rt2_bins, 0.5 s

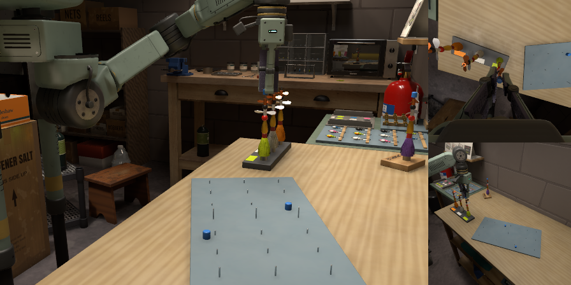R 671 62 196, 0 0 -100, 1 -100 0, 11. Base. Camera 597 -918 310, -5 97 -25, 100 5 0

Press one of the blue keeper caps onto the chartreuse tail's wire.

0 128 128 120 128 128 126 255 128 128 128
